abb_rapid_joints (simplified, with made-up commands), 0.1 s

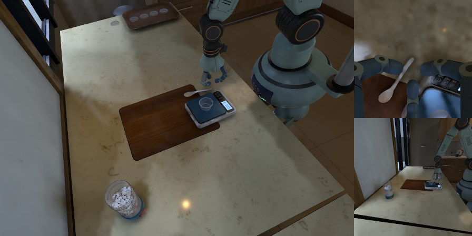R joints 12 8 139 6 26 -105, 261 -63 48, -7 2 -100, 5 100 2, 26, tips 0 -24 133, 17 10 133, -17 9 133. Torso joints 167. Camera 606 503 659, -17 -58 -79, -92 38 -8
MoveAbsJ [12.5,8.3,138.7,5.7,26.4,-104.8], v10, fine, tool0;
g_MoveTo 25.6;
Set_thumb [0.0,-24.0,132.9];
Set_index [16.5,9.8,132.8];
Set_middle [-16.7,9.3,133.0];
Set_torso [167.0];

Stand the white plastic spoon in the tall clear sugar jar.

MoveAbsJ [12.7,8.9,138.9,6.1,25.4,-106.7], v40, fine, tool0;
g_MoveTo 20.9;
Set_thumb [0.0,-21.0,131.9];
Set_index [14.1,8.4,131.3];
Set_middle [-14.2,8.3,131.5];
